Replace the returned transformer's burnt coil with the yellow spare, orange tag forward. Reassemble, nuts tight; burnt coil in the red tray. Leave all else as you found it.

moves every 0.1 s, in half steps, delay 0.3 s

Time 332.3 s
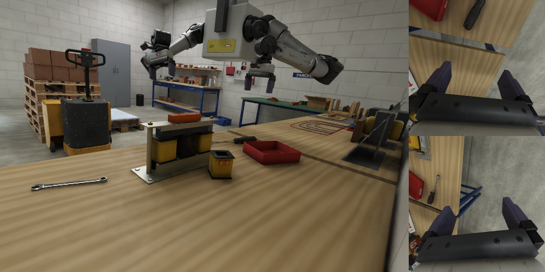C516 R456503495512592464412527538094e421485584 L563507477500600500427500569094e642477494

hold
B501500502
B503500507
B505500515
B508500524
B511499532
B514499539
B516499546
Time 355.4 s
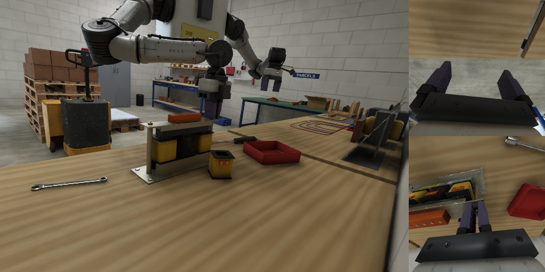C516 R513528408500600500564500577009e431480410 L594507535500600500419500442094e593477615

R500498500500380500500
R500498498500378500500
R500498498498378500500
R500498498498378500500
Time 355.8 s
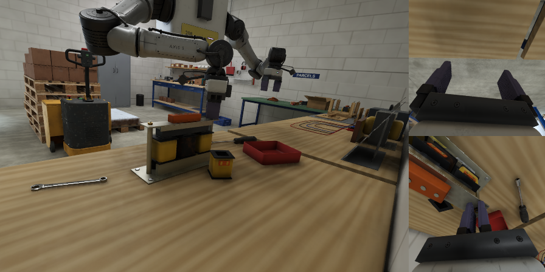C516 R513528408500600500482500598009e431474407 L595507535500600500419500442094e593477615

R500498498500380500500
R500498498500378500500
R500498498500378500500e507474488
R500498498498378500500
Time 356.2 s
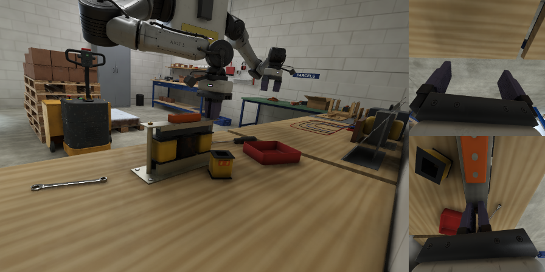C516 R513528408500600500413500549009e432469404 L595507535500600500419500442094e593477615

R500498498498378500500
R502498498500380500500
R502498498500380500500
R502498498500404500500e507478492
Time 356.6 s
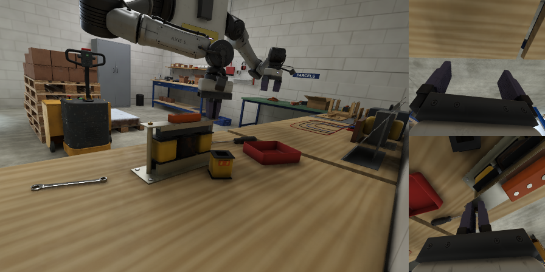C516 R513528408500600500407500464009e433464402 L595507535500600500419500442094e593477615

R502498498500450500500
hold
hold
hold
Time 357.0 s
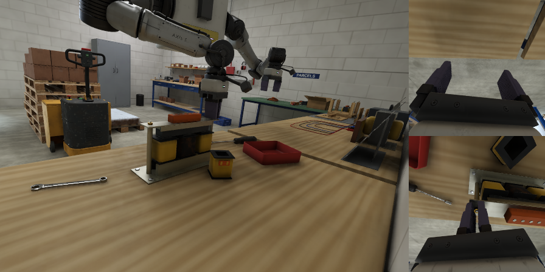C516 R513528408500600500461500408009e434460400 L594507535500600500419500442094e593477615

R502498498500502500510
R502498498500502498508
hold
R500500500
hold
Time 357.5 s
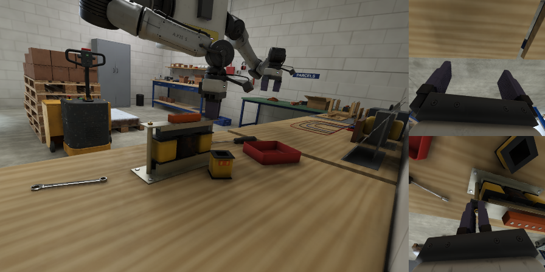C516 R513528408500600500467500406009e435459400 L594507535500600500419500442094e593477615

hold
R500500500500526502500
R500500500500572502500
R500500500500606500500
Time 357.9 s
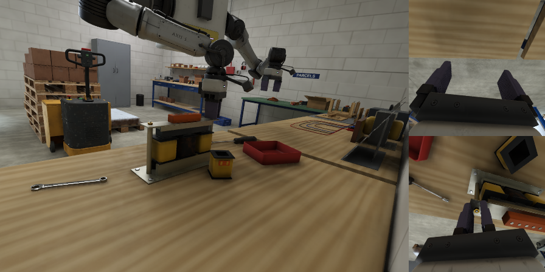C516 R513528408501600500467500406017e434459400 L595507535500600500419500442094e593477615

R500500500500620500500
R500500500500622500500
R500500500500622500500
R500500500500620500500e495518508
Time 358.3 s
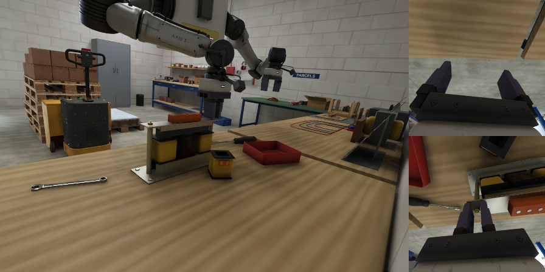C516 R513528408500600500423500437017e434462401 L595507535500600500419500442094e593477615

R500500500500622500500
R502500500500622500500
R500502502500622502500
R500502500500620500500
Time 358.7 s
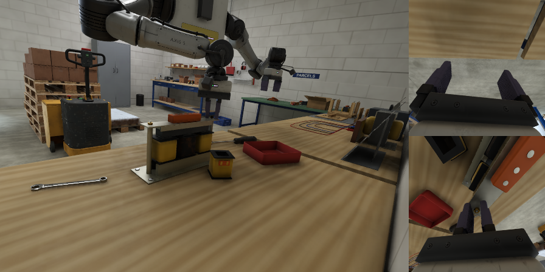C516 R513528408500600500402500519017e432466403 L595507535500600500419500442094e593477615

R500500500500620500500
R500500500500620500500e497520510
R500500500500622500500
R500500500500622500500
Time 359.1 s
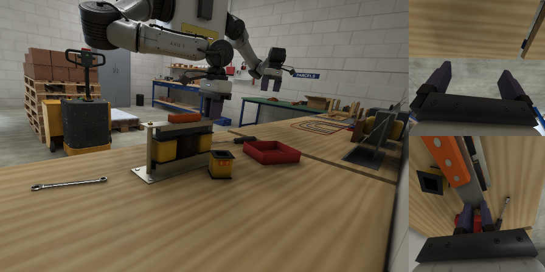C516 R513528408500600500451500587017e432472405 L595507535500600500419500442094e593477615

R500502500500622500500
R500502500500622500500
R500500500500622500500
R500500500500620500500
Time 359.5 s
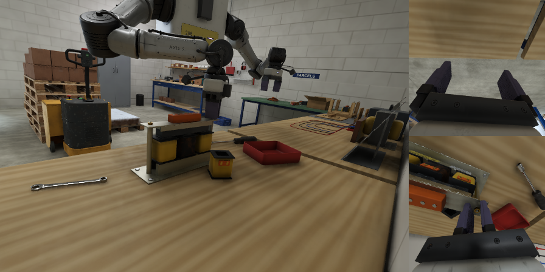C516 R513528408500600500536500593017e431477408 L595507535500600500419500442094e593477615

R500500500500620500500e503528518
R500500500500622500500
R500500500500622500500
R500500502500622500500
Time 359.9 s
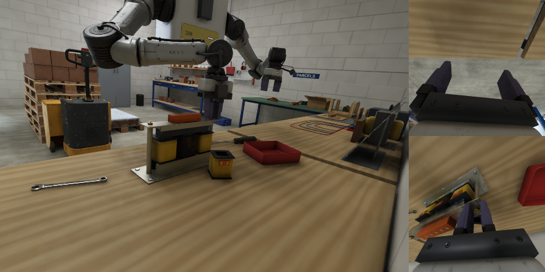C516 R513528408500600500594500533017e431483412 L595507535500600500419500442094e593477615

R500502500500620500500
R500500500500594500483e506524523
R500500500500548500500
R500500498500514500500
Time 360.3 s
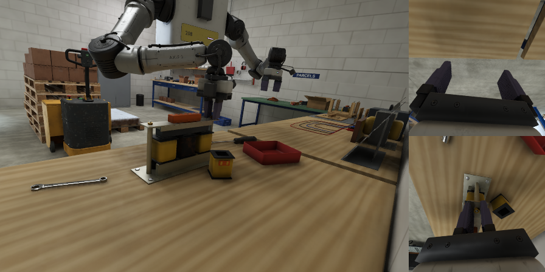C516 R513528408500600500591500458017e432490417 L595507535500600500419500442094e593477615

hold
hold
hold
R502500500498474500500
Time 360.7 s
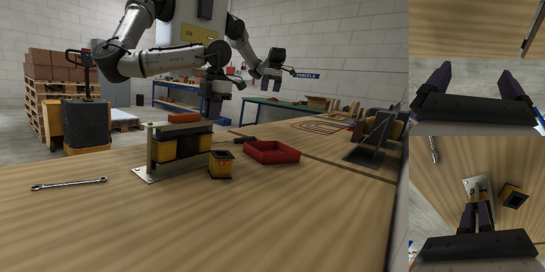C516 R513528408500600501565500424010e433494420 L595507535500600500419500442094e593477615

R502500500498426500500
R502500500500392500500
R502500500500382500500
R502500500500380500500
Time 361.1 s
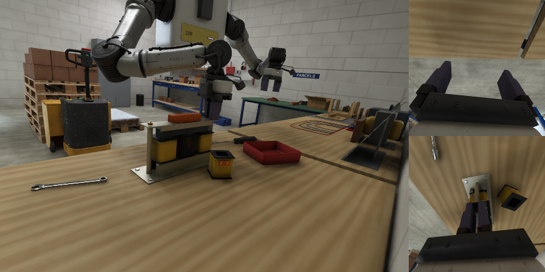C516 R513528408500600500574500433009e433493420 L594507535500600500419500442094e593477615

R502500500500378500500e494462472
R500500500500378500500
R500500500500378500500
R500500500500378500500
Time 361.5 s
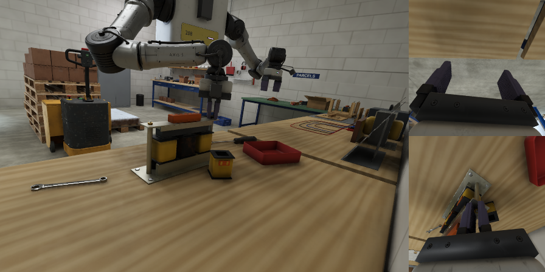C516 R513528408500600500600500501009e432487415 L594507535500600500419500442094e593477615

R500500500500380500500
R500500500500378500500
R500500500500378500500
R500500500500378500500e505468482
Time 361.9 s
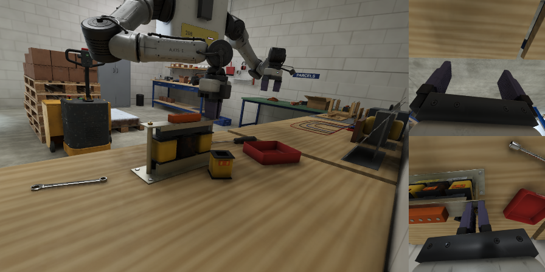C516 R513528408500600500555500584009e431480410 L595507535500600500419500442094e593477615

R500500500500380500500
R500500498500380500500
R500500498498378500500
R500500498498378500500
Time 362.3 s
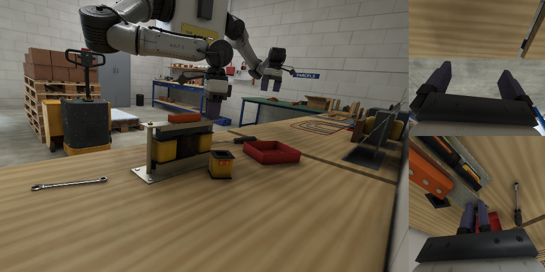C516 R513528408500600500471500596009e431474406 L595507535500600500419500442094e593477615

R500500498500380500500
R500500498500380500500
R500500498498380500500
R500500498498378500500e507472488
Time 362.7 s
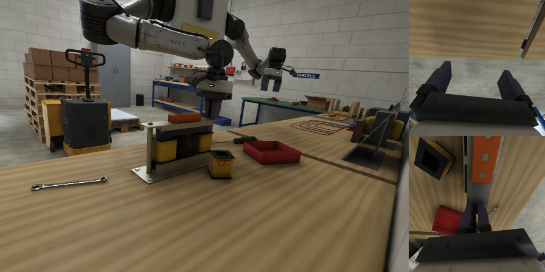C516 R513528408500600500408500539009e432469404 L595507535500600500419500442094e593477615

R500500498500378500500
R502500498500378500500
R502498498498378500500
R502500498498404500500
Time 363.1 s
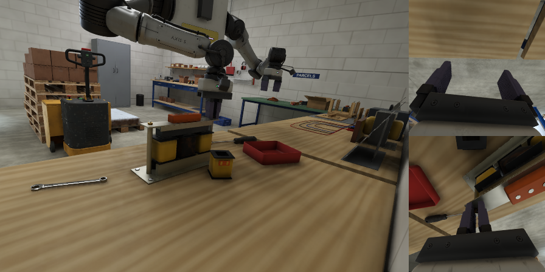C516 R513528408500600500411500455009e433464402 L595507535500600500419500442094e593477615

R502500498500450500500
hold
hold
hold
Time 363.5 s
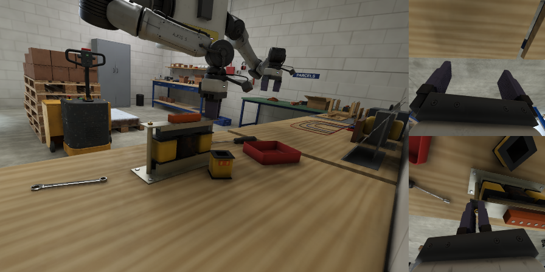C516 R513528408500600500465500406009e434459400 L594507535500600500419500442094e593477615

R502500498500502500510
R502500498500502500508
hold
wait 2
R500500502
